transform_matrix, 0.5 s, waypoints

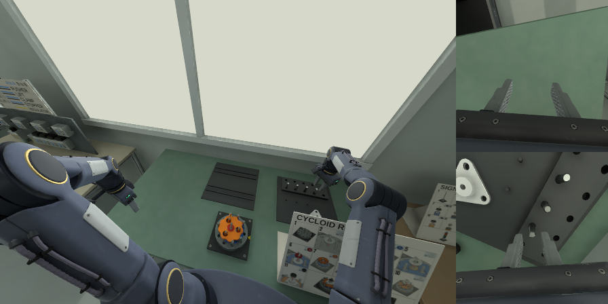R 662 -322 91, 0 0 -100, 83 55 0, 28. L 278 500 182, 0 0 -100, 26 97 0, 60. Base. Camera 56 22 762, 73 19 -65, 25 -97 0
right matrix: -0.552 0.834 -0.004 0.662 0.834 0.552 0.003 -0.322 0.005 -0.002 -1.000 0.091; gripper: 0.028
left matrix: -0.966 0.258 0.000 0.278 0.258 0.966 0.002 0.500 0.001 0.002 -1.000 0.182; gripper: 0.060
base: 0.000 0.000 0.000

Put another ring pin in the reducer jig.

right matrix: -0.552 0.834 -0.001 0.663 0.834 0.552 0.000 -0.323 0.001 -0.001 -1.000 0.063
left matrix: -0.966 0.258 -0.001 0.278 0.258 0.966 0.002 0.500 0.001 0.002 -1.000 0.182
base: 0.000 0.000 0.001
